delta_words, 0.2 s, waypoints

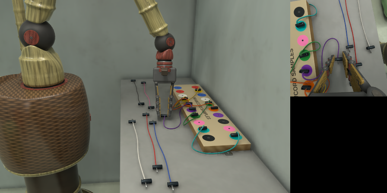R 77 438 921, 0 97 -26, -100 0 3, 28. Base. Camera 475, 0 37 93, 100 0 0

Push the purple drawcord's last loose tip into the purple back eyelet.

R up 23 tipnear 1 close 2 B500500500
